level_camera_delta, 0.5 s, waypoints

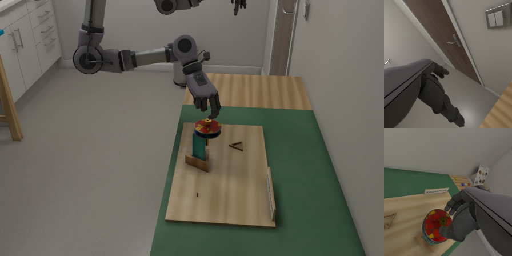R 55 635 1095, 4 100 3, 55 0 -84, 37, tips 14 21 124, 23 74 125, 5 72 125, -11 40 61, -27 38 55. L 238 526 1923, 7 100 2, -40 5 -91, 96, tips 15 12 123, 26 -105 124, 5 -106 125, -16 -106 122, -40 -102 103. Base. Camera 862, 0 54 84, 100 0 0

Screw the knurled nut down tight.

R504478563529478464533t500484500i502516500m500517500r500500505l500500503 L500500500 B500500500
